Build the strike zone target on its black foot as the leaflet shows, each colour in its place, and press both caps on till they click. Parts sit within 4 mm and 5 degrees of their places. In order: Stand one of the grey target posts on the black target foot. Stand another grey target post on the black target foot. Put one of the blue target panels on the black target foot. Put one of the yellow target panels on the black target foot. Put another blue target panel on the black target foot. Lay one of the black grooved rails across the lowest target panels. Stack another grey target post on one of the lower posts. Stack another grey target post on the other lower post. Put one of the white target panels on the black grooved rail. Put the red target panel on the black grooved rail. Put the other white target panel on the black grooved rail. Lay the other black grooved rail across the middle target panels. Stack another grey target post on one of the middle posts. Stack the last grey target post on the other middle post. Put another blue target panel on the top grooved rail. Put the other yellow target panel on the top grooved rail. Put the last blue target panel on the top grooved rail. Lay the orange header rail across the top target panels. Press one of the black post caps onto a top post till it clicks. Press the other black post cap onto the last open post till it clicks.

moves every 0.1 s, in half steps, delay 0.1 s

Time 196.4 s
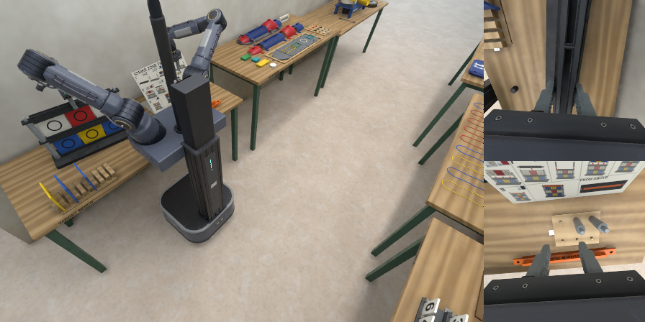C549 R400706617500600500568500574046e472619602 L280704521500600500438500579032e319612461

Re465446465
Re465454467
R502498498e467460469
Re467466473
Re467470475
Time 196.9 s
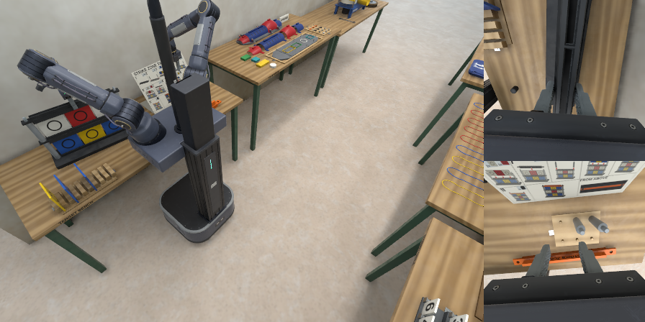C549 R400706617500600500568500573046e463607593 L280704521500600500438500579032e319612461

Re469474475 L502498498
Re469478477
Re471480479
Re473482481
hold
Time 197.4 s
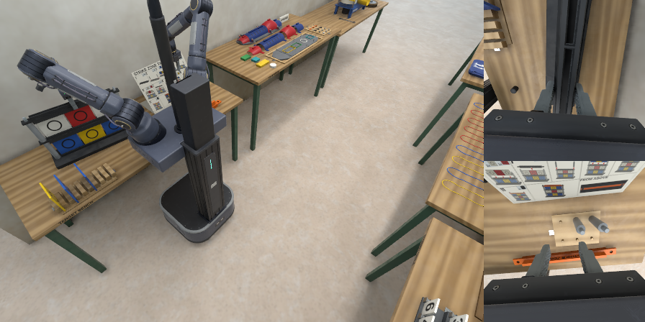C549 R400706617500600500568500574046e456601587 L280704521500600500438500579032e319612461

Re488496494
hold
hold
hold
R516510507 L502498498500500500518
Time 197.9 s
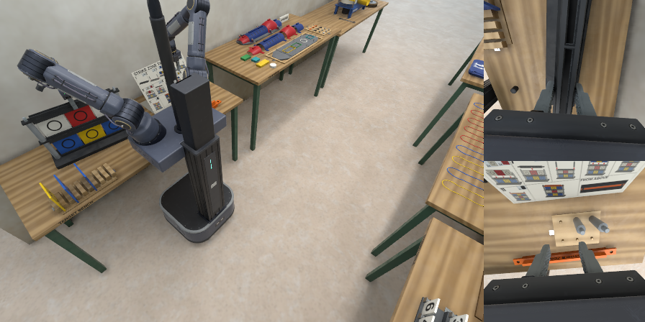C549 R400706617500600500568500574046e455600586 L280704521500600500438500579032e320612461

R529526513
R543546520 L502496498
R547560522
R543574520500498498500
R529576513 L502494500
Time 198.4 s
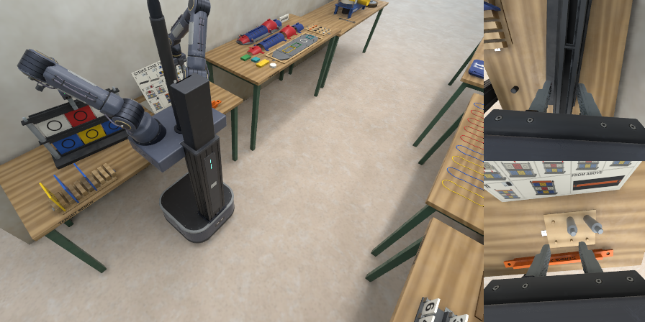C549 R409717622500600500568500574046e455604591 L280703521500600500438500579050e320612461

R516564507500500500500 L500474500
R508544502 L502446496500502500500
R502522498 L511422482500512500500
L519416469500524500500
L526446451500536500500
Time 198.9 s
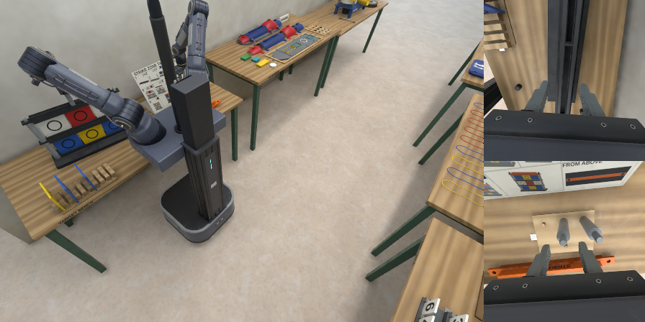C549 R412729624500600500567500574046e452609598 L281691519500600500443500582050e326607457

L531486439500544500500
L531522437500548500500
L533538435500550500500
L535546437500550500500
R502498500 L535548435500550500500e521494467
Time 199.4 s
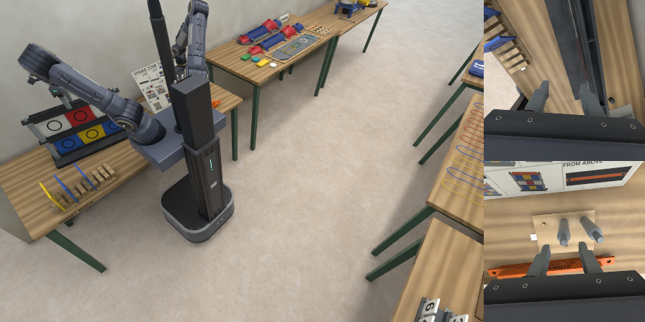C549 R411729624500600500567500574046e452609598 L289692504500600500480499598050e336601447

L533548435498550500500
L533550435500550500500
L533548439500548500500
L533546439500546500500
L526536453500536500500
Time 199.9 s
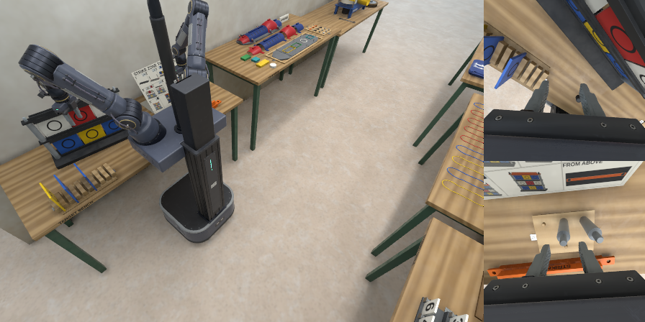C549 R412729624500600500567500574046e452609598 L297704489500600500521500598050e341600442

L517526465500526500500
L509512480500514500500
L504504492
hold
hold
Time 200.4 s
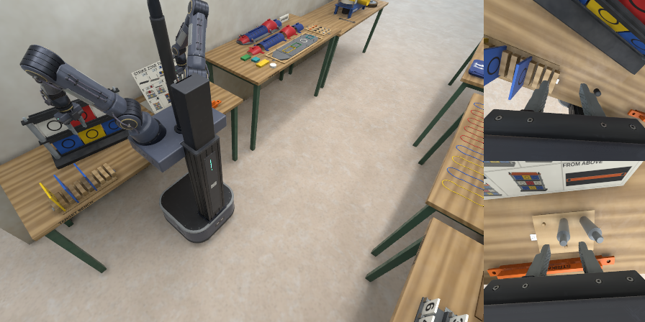C549 R412729624500600500567500574046e452609598 L301710481500600501540500591050e343599440

hold
hold
R502500498
hold
hold
R502498498
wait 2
R500524498
R498552498
R498574500
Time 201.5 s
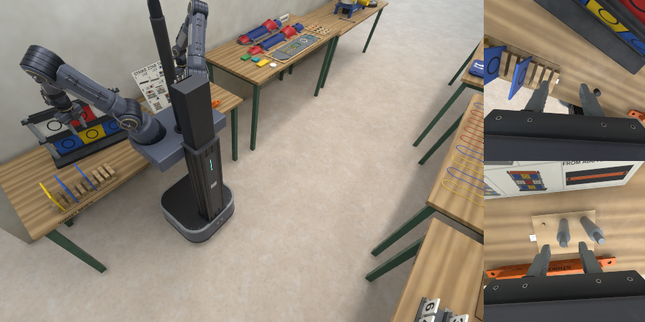C549 R411735623500600500567500574046e450612601 L301710481500600501540500592050e343600440

R500578500
R500572498e472548541
R500554498500500500472
R502532498
R502512500
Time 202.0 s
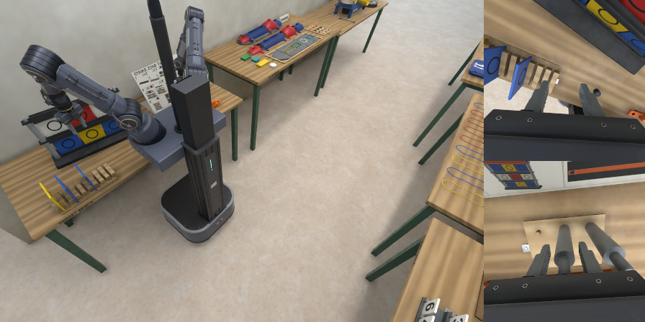C549 R411750623500600499567500574045e444621609 L301710482500600501540500592050e343599440

hold
hold
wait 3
R500472498
R498442498
R490412492502494500500
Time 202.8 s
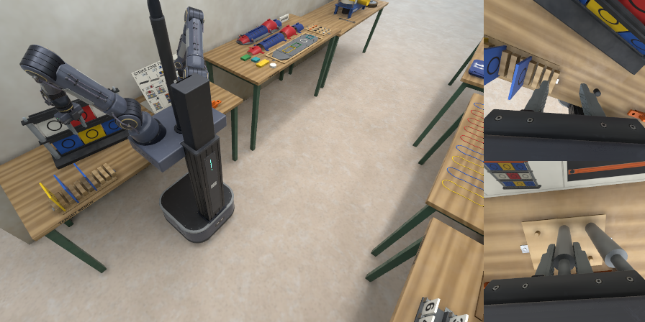C549 R411748624500600500567500574027e445619607 L301710482500600500540500592050e343599440

R479398479500488500500
R457398464500478500500
R440412451500468500500
R426424443500462500500
R421430437498458500500
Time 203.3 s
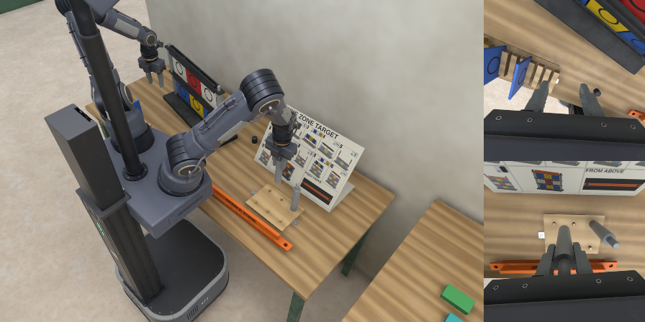C547 R533757487501600500581499441027e510638442 L402741595500600500590500456050e359630555

R440434582500458500500
R442436580500460500500
R440434582500458500500e494496522
R440436580500458502500
R440434582502458502500
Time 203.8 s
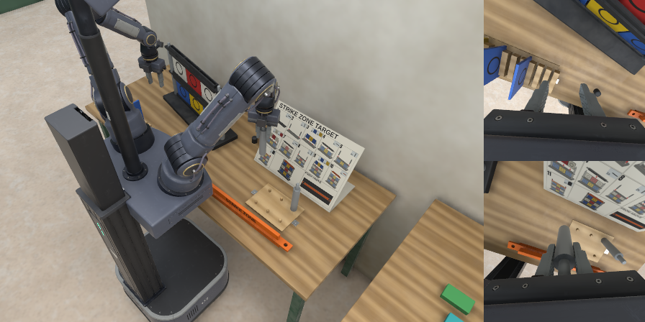C547 R517739509501600499597499475027e505634447 L402741595500600500590500456050e359630555

R440434584502458500500
R440434582500458500500
R440436580500460500500
R440434580500460500500
R440434582500458500500
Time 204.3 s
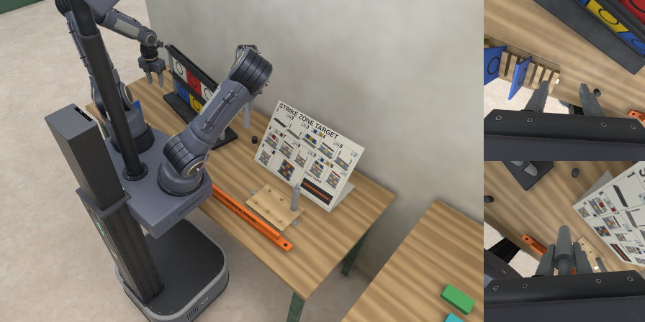C547 R500720533500600499599500517027e504635461 L402741595500600500590500456050e359630555

R442434582502458500500
R440434582502458500500
R440434580500460500500e486522578
R440436582500458500500
R442444580502458500500
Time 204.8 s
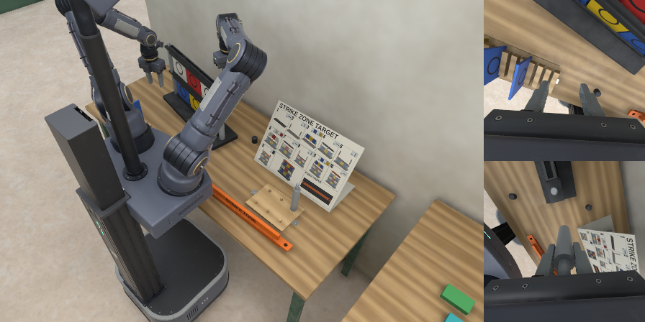C547 R486705553501600499587500549027e502638477 L402741595501600500590500456050e359630555

R444456576502460500500
R464494548500476500500
R484526520500488500500
R498528502
R502510496
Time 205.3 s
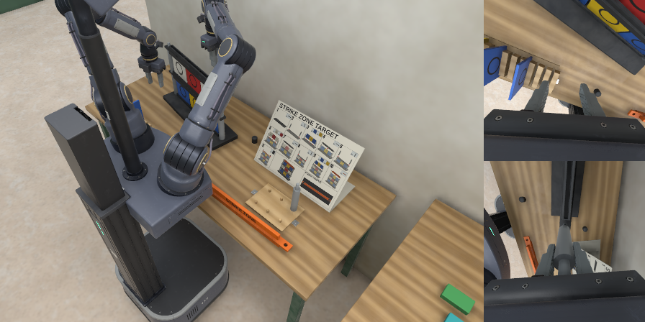C547 R475700568501600499570500571027e496644493 L402742595501600500590499456050e359630555

hold
hold
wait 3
R502498496
hold
hold
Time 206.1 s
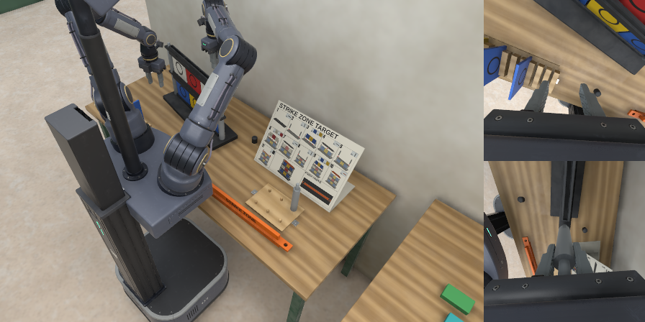C547 R475701568501600499570500571027e496644493 L402742595501600500590499456050e359630555

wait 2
R500502496
R500506496
R502508498
R500510498
R500510496
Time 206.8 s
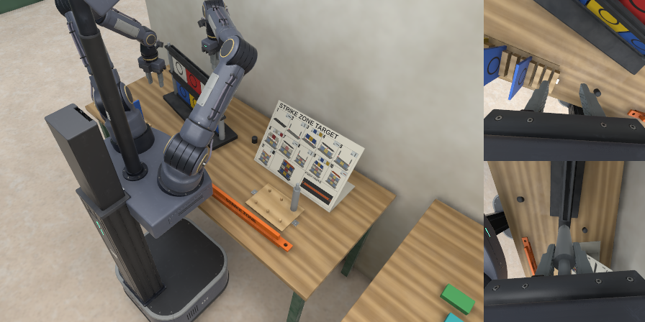C547 R475703568501600499570500571027e496644493 L402742595501600500590499456050e359630555

R500510496
R500508496
R500510496
R500510496
R500510496
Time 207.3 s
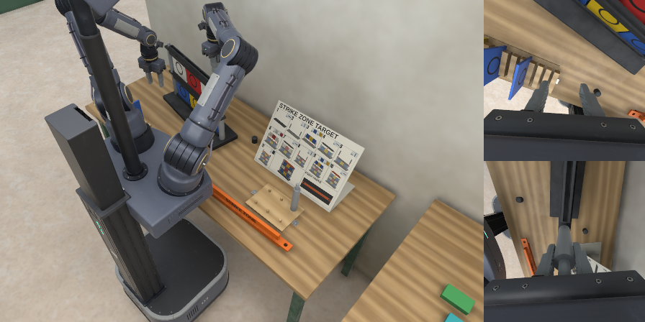C547 R475706568501600500570500571027e497645493 L402742595501600500590499456050e359630555

R500510496
R500510496
R500510496
R500508496
hold
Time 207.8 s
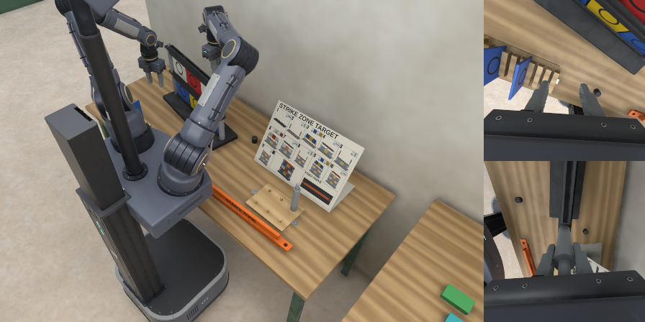C547 R475708568501600500570500571027e497645493 L402741595501600500590499456050e359630555

R500498498
hold
R500498496
hold
hold
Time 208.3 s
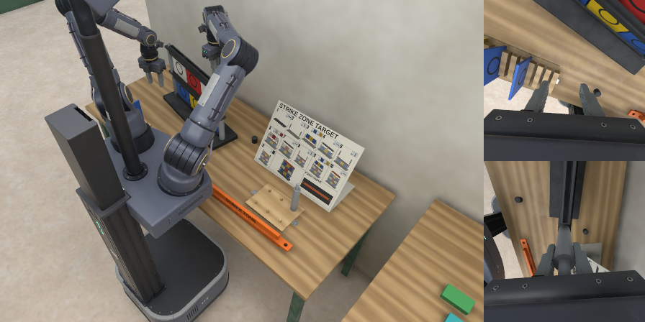C547 R475708568501600500570500571027e497645494 L402742595501600500590499456050e359631555

hold
R500498496500500500519
R500496496
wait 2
R500498498
R500494498 L504498494500500500496
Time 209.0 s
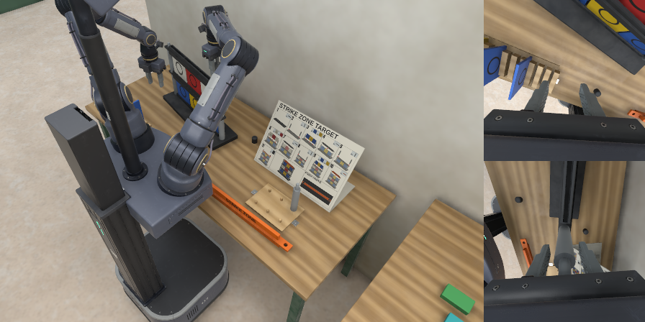C547 R475708568501600500570500571046e497645493 L402742595501600500590499456050e359630555

R500470498 L522500480500506498500
R502440496 L544504460502512498500
R506410488500504500500 L568506440504518496500
R512396476500512500500 L586508424504522494500
R532430448500526500500 L594510418502524492500
